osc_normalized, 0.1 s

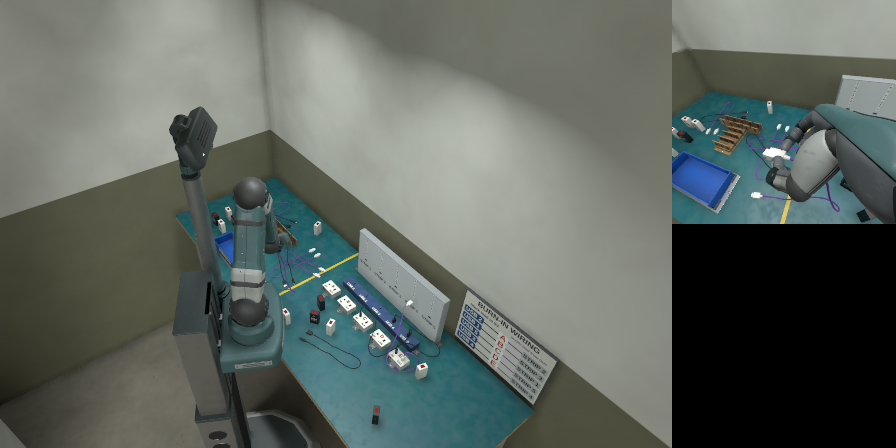R 133 470 316, -43 51 -74, 85 50 -15, 4, tips 20 32 109, 18 57 111, 6 45 63. Base. Camera 177 -955 1617, 11 75 -65, 99 -14 1

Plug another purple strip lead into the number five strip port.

[0.013, -0.014, 0.140, -0.036, 0.008, -0.001, 1.00, 0.000, 0.000, 0.000, 0.000, 0.000, 0.000, 0.000, 0.000, 0.000, 0.000, 0.000, 0.000]
